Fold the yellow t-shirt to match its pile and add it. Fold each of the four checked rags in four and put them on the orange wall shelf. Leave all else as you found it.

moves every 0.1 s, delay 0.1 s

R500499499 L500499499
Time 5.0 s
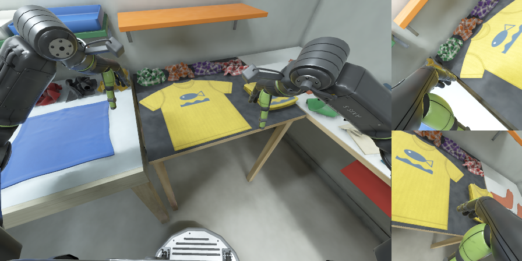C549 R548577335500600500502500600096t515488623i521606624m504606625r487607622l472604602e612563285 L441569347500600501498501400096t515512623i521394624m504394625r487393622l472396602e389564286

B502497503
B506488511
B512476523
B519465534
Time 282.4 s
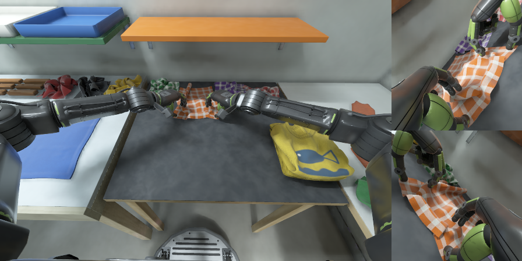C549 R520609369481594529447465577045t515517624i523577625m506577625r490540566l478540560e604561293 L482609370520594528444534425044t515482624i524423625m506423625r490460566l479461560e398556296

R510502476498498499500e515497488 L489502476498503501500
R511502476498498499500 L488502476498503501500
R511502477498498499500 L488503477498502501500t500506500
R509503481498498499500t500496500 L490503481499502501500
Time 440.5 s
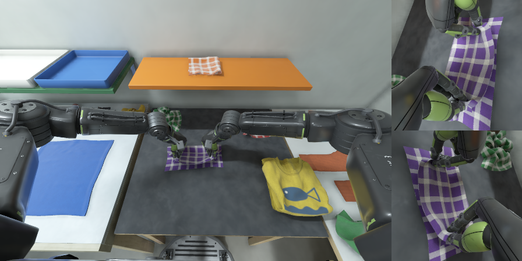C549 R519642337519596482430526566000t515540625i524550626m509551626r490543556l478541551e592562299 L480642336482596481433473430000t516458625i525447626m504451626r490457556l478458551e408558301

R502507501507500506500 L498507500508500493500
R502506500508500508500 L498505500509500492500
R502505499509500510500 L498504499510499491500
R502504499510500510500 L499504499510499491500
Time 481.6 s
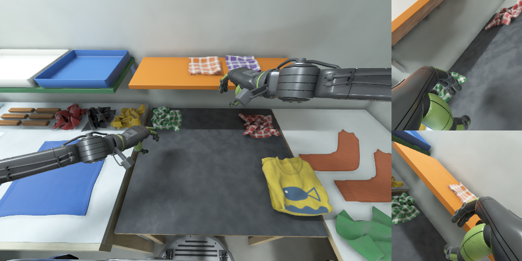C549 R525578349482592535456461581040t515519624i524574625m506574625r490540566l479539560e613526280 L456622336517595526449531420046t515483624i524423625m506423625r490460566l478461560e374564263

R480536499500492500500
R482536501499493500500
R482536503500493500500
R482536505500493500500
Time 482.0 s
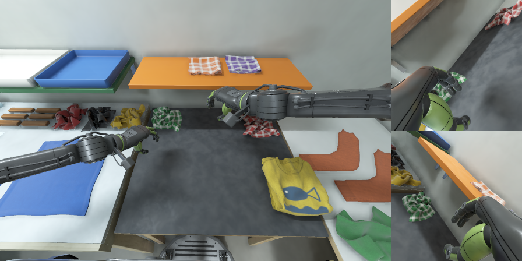C549 R517594349478592532447462576040t515519624i524574625m506574625r490540566l479539560e609536288 L456622336517595526449531420046t515483624i524423625m506423625r490460566l478461560e374564262

R482536507500493500500
R482534508500493500500e482522517
R481531508500494500500
R479527508500494500500
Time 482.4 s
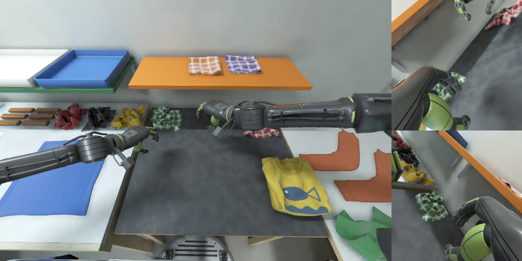C549 R507611353476593528438463569040t515519624i524574625m506574625r490540566l479539560e601546295 L456622336517595526449531420046t515483624i524423625m506423625r490460566l478461560e374564262

R477524511500495500500
R475521515500496500500
R474518518500497500500
R473517521501497500500
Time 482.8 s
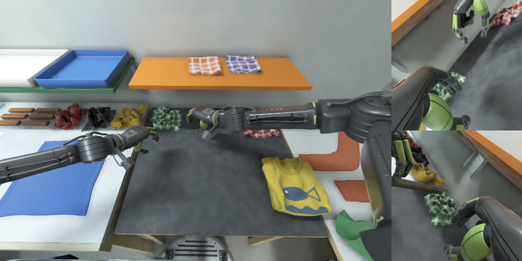C549 R496620360474593526434463565040t515519624i524574625m506574625r490540566l479539560e590553302 L456622336517595526449531420046t515483624i524423625m506423625r490460566l478461560e375564262

R472516524501496501500
R472516525500497501500
R473517525500497500500
R475519524
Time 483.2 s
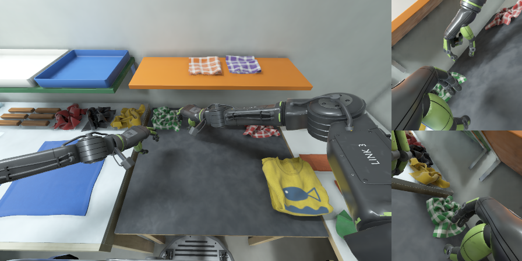C549 R484627370473593524431463562040t515519624i524574625m506574625r490540566l479539560e573557307 L456622336517595526449531420046t515483624i524423625m506423625r490460566l478461560e375564262

R477521523501499500500
R479523522
R482521519
R487516514
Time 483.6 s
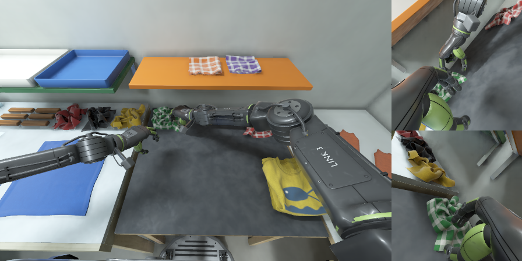C549 R475637380473593524430463561040t515519624i524574625m506574625r490540566l479539560e554564308 L456622336517595526449531420046t515483624i524423625m506423625r490460566l478461560e375564262

R492509509
R498503503
hold
R502499498500500501500
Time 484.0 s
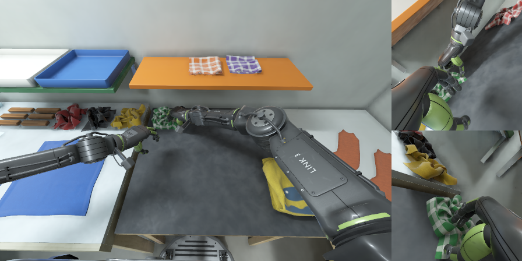C549 R473640382473593525430463561040t515519624i524574625m506574625r490540566l479539560e547567307 L456622336517595526449531420046t515483624i524423625m506423625r490460566l478461560e375564262

hold
R501499499
hold
hold
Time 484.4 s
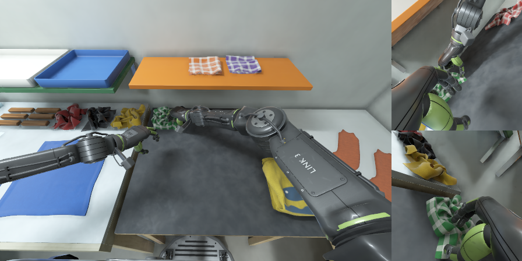C549 R472640383472593525430463561040t515519624i524574625m506574625r490540566l479539560e547567307 L456622336517595526449531420046t515483624i524423625m506423625r490460566l478461560e375564262

R500501499502500502500
R501505501504500504500
R503508501505500505500
R503507500504500504500
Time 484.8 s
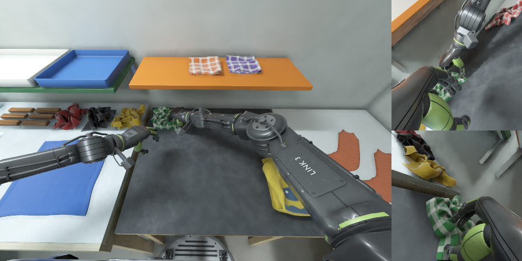C549 R472642383467590529432456559040t515519624i524574625m506574625r490540566l479539560e549574305 L456622336517595526449531420046t515483624i524423625m506423625r490460566l478461560e375564262

R502507499503500503500e500520492
R502506498e498516494
R502504498
hold
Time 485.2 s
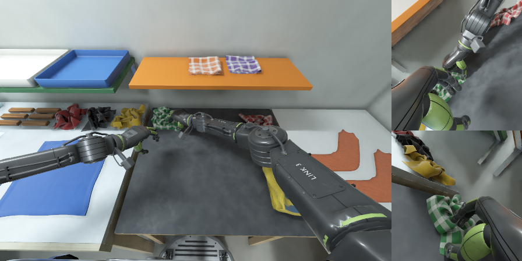C549 R472644384465589531433453558037t515523623i524574625m506574625r490540566l479539560e549580304 L456622336517595526449531420046t515483624i524423625m506423625r490460566l478461560e375564263

Rt499496501
Rt500495502
R502502498t499494502
R504502496t499493502
R507502494500501500500t499491501
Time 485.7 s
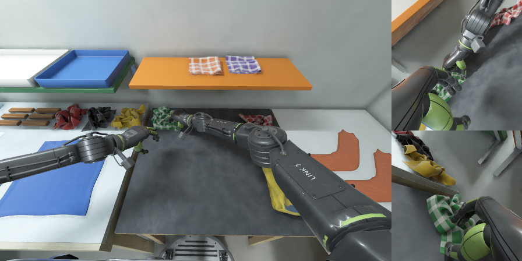C549 R472644384465589531433454558035t515524624i524574625m506574625r490540566l479539560e550580304 L456622336517595526449531420046t515483624i524423625m506423625r490460566l478461560e375564263

R512502492t500489501
R515502489t500488501
R516502488t500488501
R516502487t499488500
